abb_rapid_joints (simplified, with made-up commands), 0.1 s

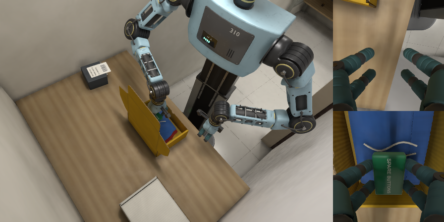R joints 18 35 -67 109 31 -85 77, 295 -106 112, -1 0 -100, 98 -21 -1, 39, tips 18 -27 131, 19 29 131, -19 28 131, -19 -27 131. L joints -12 42 -50 127 15 -86 58, 205 148 123, 0 0 -100, -100 2 0, 40, tips 19 29 131, 19 -28 131, -19 -28 131, -19 28 131. Torso joints 922. Base. Camera 773 209 1129, -45 -24 -86, -64 76 12
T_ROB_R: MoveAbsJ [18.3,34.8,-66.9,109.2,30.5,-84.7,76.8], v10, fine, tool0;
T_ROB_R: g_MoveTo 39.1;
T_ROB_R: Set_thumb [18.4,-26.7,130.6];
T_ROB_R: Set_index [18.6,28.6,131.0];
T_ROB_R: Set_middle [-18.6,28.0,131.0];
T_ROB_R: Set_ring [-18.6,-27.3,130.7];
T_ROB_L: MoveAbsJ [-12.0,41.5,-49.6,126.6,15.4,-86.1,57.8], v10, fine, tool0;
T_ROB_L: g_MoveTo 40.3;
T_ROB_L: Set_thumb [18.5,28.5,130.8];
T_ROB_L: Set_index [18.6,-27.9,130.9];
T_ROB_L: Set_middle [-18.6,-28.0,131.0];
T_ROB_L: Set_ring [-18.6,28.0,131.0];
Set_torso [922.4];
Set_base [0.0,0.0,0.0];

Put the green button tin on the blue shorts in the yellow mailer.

T_ROB_R: MoveAbsJ [16.9,32.9,-68.6,100.9,28.5,-77.1,75.1], v400, fine, tool0;
T_ROB_R: g_MoveTo 24.5;
T_ROB_R: Set_thumb [18.4,-11.0,126.2];
T_ROB_R: Set_index [18.6,4.0,123.3];
T_ROB_R: Set_middle [-18.6,3.5,123.3];
T_ROB_R: Set_ring [-18.6,-3.7,123.1];
T_ROB_L: MoveAbsJ [-12.0,41.5,-49.6,126.5,15.4,-86.0,57.8], v10, fine, tool0;
T_ROB_L: g_MoveTo 40.0;
T_ROB_L: Set_thumb [18.5,28.3,130.2];
T_ROB_L: Set_index [18.6,-27.6,131.1];
T_ROB_L: Set_middle [-18.6,-27.5,131.0];
T_ROB_L: Set_ring [-18.6,27.7,130.7];
